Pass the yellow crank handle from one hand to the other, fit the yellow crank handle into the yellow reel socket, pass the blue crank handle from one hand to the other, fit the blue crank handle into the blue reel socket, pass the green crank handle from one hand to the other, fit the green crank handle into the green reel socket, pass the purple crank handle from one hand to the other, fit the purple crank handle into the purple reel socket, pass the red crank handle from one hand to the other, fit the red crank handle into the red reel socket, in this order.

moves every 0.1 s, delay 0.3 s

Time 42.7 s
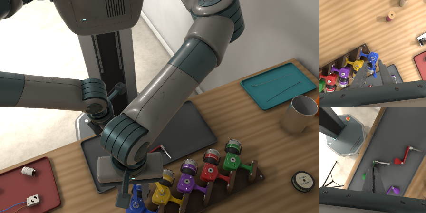C553 R465706369510599510569500427003e381604352 L484678315499600499401499490036e530597387

R503477501502502500500e498487502 L512480517495488503500
R506471500504506499500 L517471525493483505500
R511469498508511498500 L522464532492480506500e551464529
R516470498512515497500 L525461536492479507500e552462535
R520471496514517496500 L525459537493478508500
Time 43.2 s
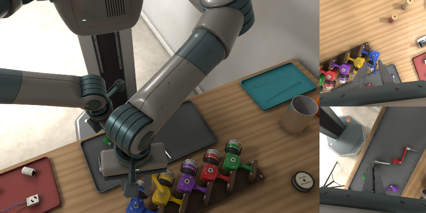C553 R466698369511599512566502425003e380600353 L488671320497600492403495475036e540591391

R522470495515517496500 L525459537493478508500
R523469494516518497500 L525461537494478509500
R523469494516518497500 L525465538494479509500
R523468494517518498500 L526474538494479510500
R523468494517517499500 L525483538494479510500
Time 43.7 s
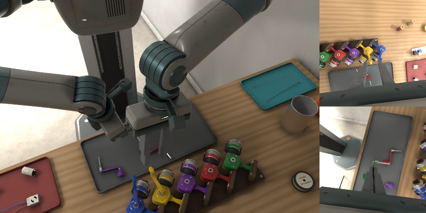C553 R474687367520594527548515413003e378600353 L497656334491597479416481449036e562574409

R523468494518516500500 L525491537495479511500
R523469494518516500500 L525495536495480512500
R522470494518516501500e514505498 L523498534495480512500
R522473493518516501500e516504498 L520500531496481512500
R522478494519515502500e517508498 L514503523497485510500
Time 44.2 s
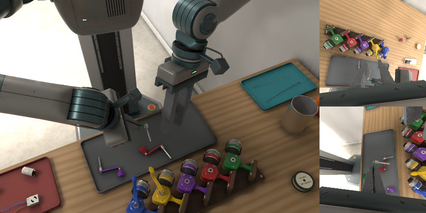C553 R484673364530585544525538411003e381603352 L509649350484593466440464429036e581570429

R522484493519514502500e520515497 L509504514498489507500
R521491493519514503500 L503507506499494504500
R521495492520513504500 L499507500
R521496493520513504500 L497508498e497502494
R521496493520512505500 L497507497
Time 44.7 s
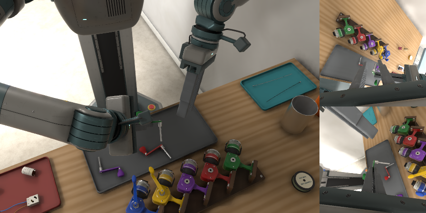C553 R494665361538571559504562422003e389606351 L515650359480588457462453420036e591573442

R520495494520511505500 L497507497
R519495494520510505500 L497506497
R516496496518509505500 L498506498
R511497497514507504500 L498504499
R505498499508504502500
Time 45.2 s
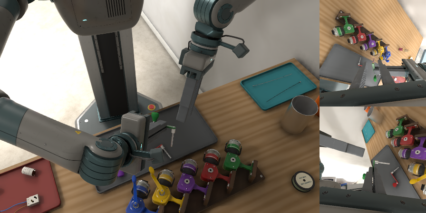C553 R503663358544555571486582445003e399615351 L514654357480588458462453420036e590574440

R501498500
R499498501501501500500 L498499501
R499499501
hold
hold
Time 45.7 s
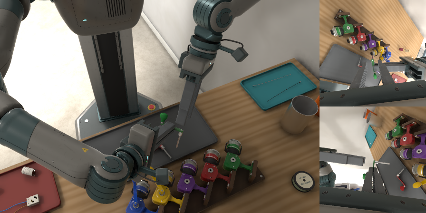C553 R506662356547547575480588457003e402619351 L514655357480588458462453420036e590574439

hold
R498499501 L498499501
R497499502
L498499500
R497499501
hold
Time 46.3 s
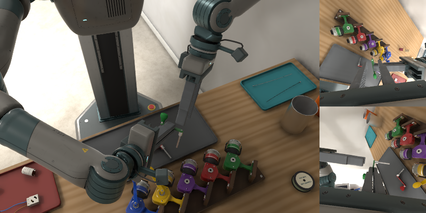C553 R506663356547547575480588457003e402619351 L514655356480588458462453420036e590574439

hold
hold
L498502500500499500486
L497507499500498501500
L495514496
L494519493501498501500
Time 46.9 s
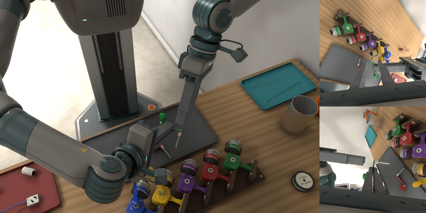C553 R506663356547547575480588457003e402619351 L514655356480588458462453420036e590574439

L494520492
L494517492
L495511495
L497506498499499500500e496502493
hold
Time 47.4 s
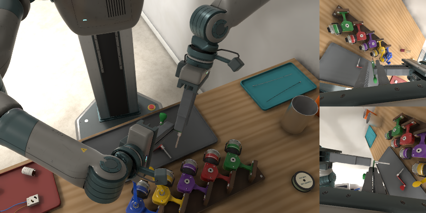C553 R506663356547547574480588457003e402619351 L512662354480589458465454419022e588578433

L499500501
hold
L499499500500500500478
hold
hold
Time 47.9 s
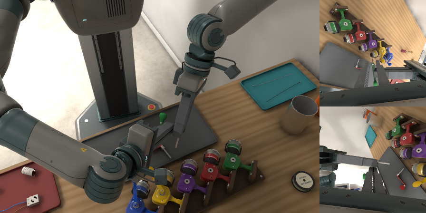C553 R506662356547547574480588457003e402619351 L512664352480588457466453419022e588578432

hold
hold
hold
hold
hold
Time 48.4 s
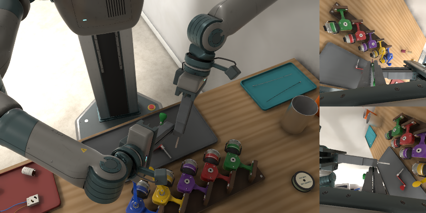C553 R506663356547547575480588457003e402619351 L511664352480588457466453419009e587578432

R499499501500500500517
R498498500
R497497498
R495495495
R491491489
R487488484499500500500 L500499501
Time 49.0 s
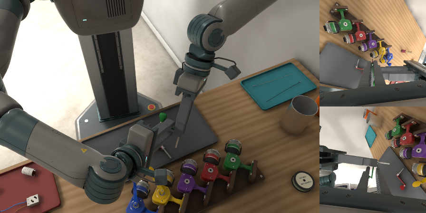C553 R506662356547547575480588458020e402619351 L512664352480588457466453419009e587578432

R485490485496499500500 L504499500502501498500
R485494490492497500500 L511500500504503496500
R483499496486495500500 L526500498509506493500
R480501498481493501530e487474501 L540502496513508490500
R476503500478492502500 L553504494516509489500
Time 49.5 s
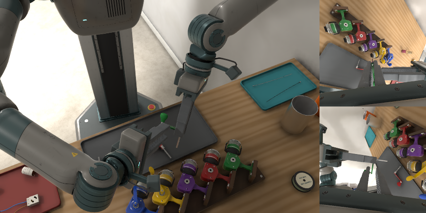C553 R501659350546551573481586452020e401616351 L514665352482590461463456418009e587578432

R474503499477491502500 L560509493517510488500
R473504499478491502500 L562516493518511488500e492511482
R472505499478490503500 L559521493518511488500
R472511499479489503500 L547524495515510490500
R472518499479488504500 L534522497512508492500
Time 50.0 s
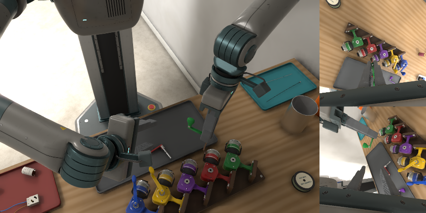C553 R492661349538571559486568428050e392604352 L535668349491598483448481417009e587581430

R472526499479488505500 L520517499
R472531499479488505500 L509509500503502497500
R472535499480488506500
R472536498480487506500e496491502 L499500501
R472536498481487507500
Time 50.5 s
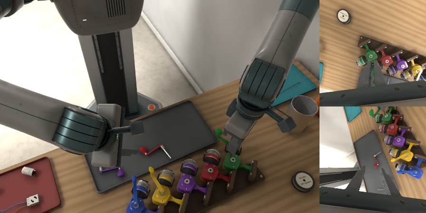C553 R480669348525589539497541409050e385596353 L550677348500600500438500421009e584585423

R472535497481486508500
R473534498482486509500
R475532498483487509500
R479526498485489508500
R484518499488491506500
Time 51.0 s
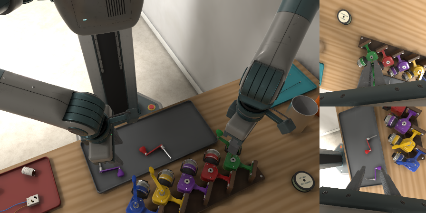C553 R468685347510598515513514402050e383592354 L550677348500600500438500422009e584585423

R490510500493494504500
hold
R498501500499499501500
hold
hold
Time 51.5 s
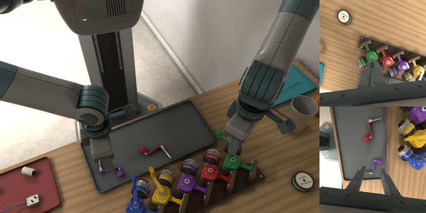C553 R462693346500600500525500403050e385590355 L550677348500600500438500421009e584585423

hold
L502501501
L504503501
L505505501
R500499501 L503505501
L501505501
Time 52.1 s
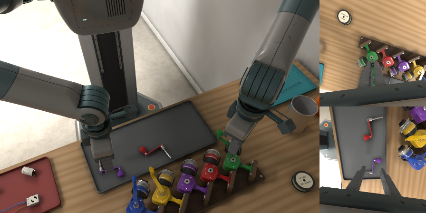C553 R462694346500600500525500403050e385590355 L551678348500600500438500421009e584586423

L500504501
L499503501
L499503501500501500500
L500503500500507500500
L501502501500515500500
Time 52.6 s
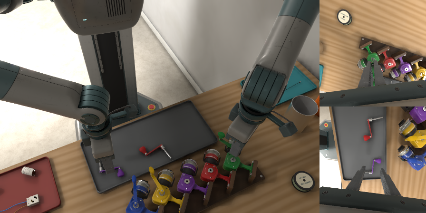C553 R462693346500600500525500403050e385590355 L552680348500600500438500421009e584587423

R499499501 L502502502500520500500
L501503503500522500500
L500501503500522499500
L498499503500522499500
L498499502500522499500
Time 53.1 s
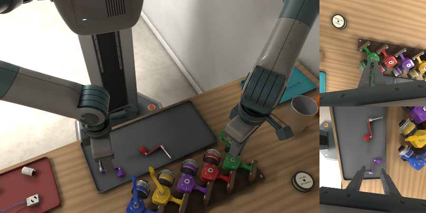C553 R462694346500600500525500403050e385590355 L552681348500600500423500436009e585589423

L499499501500498500500
hold
hold
hold
hold
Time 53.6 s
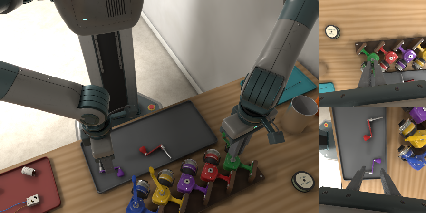C553 R462693346500600500525500403050e385590355 L552681348500600499416500445009e586590423

L499502502500495500500
L499506502500491500500
L499511502500490500500
L499514501501492500500
L499516501
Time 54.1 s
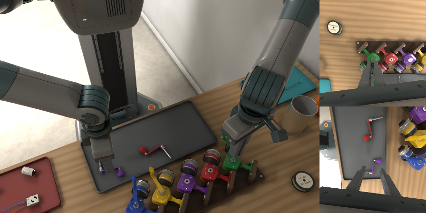C553 R462693346500600500525500403050e385590355 L552683348500600499421500439009e586590423

L499517501
L499515502500499500500
L499514502
L499510502
L499507502
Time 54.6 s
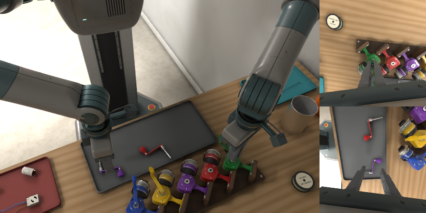C553 R462693346500600500525500403050e385590355 L552688348501600499424500435009e586593421

L499502502
L499501502
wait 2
R500504501500499500474 L499500502500500500515
R500509500500498500500 L499499502
R500518500500497500500 L499498502
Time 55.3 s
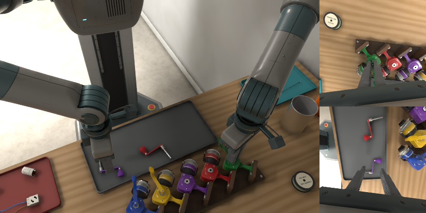C553 R462693346500600500525500403050e385590355 L552690348500600499425500434009e586594421

R500524500 L499495502
R500525501 L499485502e497493499
R500523501 L499474501e497488501
R499516501 L499467501e496485501
R499510501 L499469501e497487502
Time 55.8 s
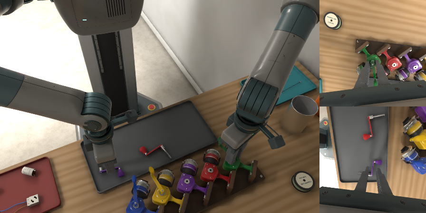C553 R463701346500600500528501404024e387595353 L552689348500600499425500434024e586593422

R499505501 L499478501
hold
hold
R499499500499499500476
L499498501
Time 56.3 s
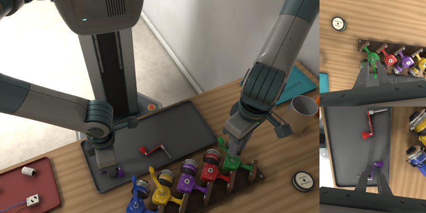C553 R463706346500600500528500404024e388598353 L552678348500600499425500434024e585588424

hold
hold
L499498501500500500512
hold
hold
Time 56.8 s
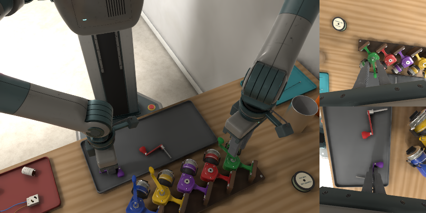C553 R463706345500600499529500404003e388598353 L552678348500600499425500434024e585588424

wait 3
R500493501 L495497501501502502500
R500486501500500499500 L490495500502504504500
R501476502500498497500 L480489500503509507500
R503469502500495495500 L471484500504513510500
R506464503500490491500 L462479500505515512500
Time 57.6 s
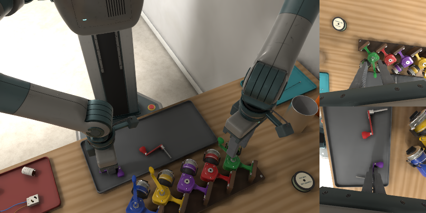C553 R463704345500600499529499404003e387597353 L551677348498600501423499436036e585588423

R510462504499486488500e475489505 L457477499506516514500
R513460505498484485500e470490506 L455476498505516514500
R515458505497483484500 L455475498504516515500
R516456506497483483500 L455475499503516516500
R516455507496482483500 L455475499503516516500
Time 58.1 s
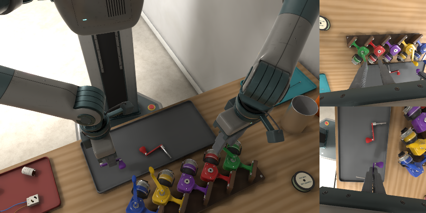C553 R466692346511599499540495408003e378591355 L537670347484598509413490451036e581590418

R517455506495483483500 L455477498502516516500
R517456506494483484500 L455481498502515516500
R516462506493484484500e478504504 L455487498501515517500e480515479
R516469506492484483500e478508504 L456492499501514518500
R516479506492484483500 L456494499500514518500
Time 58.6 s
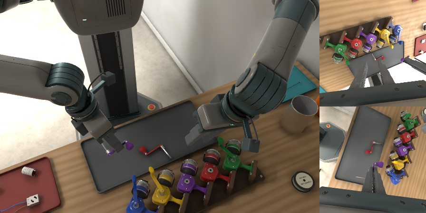C553 R473673349535594500559478422003e365590358 L518660346465592519408471472036e575593411

R516487506491484483500 L457496499500513518500
R516493506490485483500 L458496498499513518500
R516496506489486483500 L462497498498512518500
R515496506489487484500 L470497500498510515500
R514496506489488485500 L480497501498507511500
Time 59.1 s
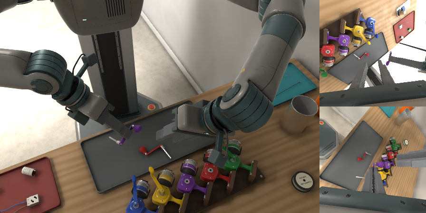C553 R480662351557582500567454442003e357595359 L499657344448580529415448491036e568602403

R511496505491490488500 L489497501
R507497504493493491500 L496499501
R504498503 L499499501500500501500
R502499502498499497500
hold
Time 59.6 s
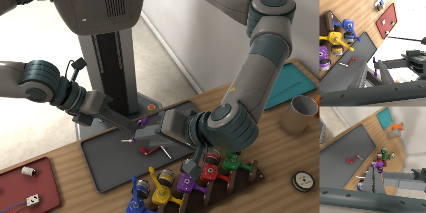C553 R486661352573568501563432463003e352605359 L489656344438571534425434502036e564607399

hold
hold
hold
hold
L501499502
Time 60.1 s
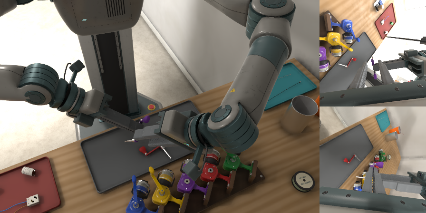C553 R486661353576565500561429465003e351606359 L489656343438571534425433502036e564608399

R501499502
L501499502
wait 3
L498502503501500499486
L495505504
L491511507501499499500
L487515509501499499500
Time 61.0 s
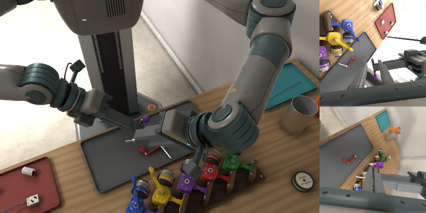C553 R487661353576565500561429465003e351606359 L489656344438571534425434502035e565608400

L486516510501499499500
L487514509
L491509506
L495505504
hold
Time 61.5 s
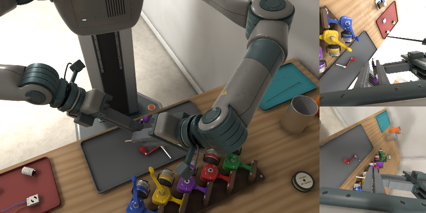C553 R487661353576565500561429465003e351606359 L485662346439571535424435500022e564610399

hold
hold
L500499502500500500478
hold
hold
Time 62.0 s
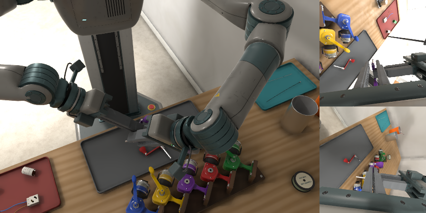C553 R487661353576565500561429465003e351606359 L483664347439571535424435499022e564611399

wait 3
R500498501500500500517
R499498501
R497496501
R494494502 L500499501
R488489502
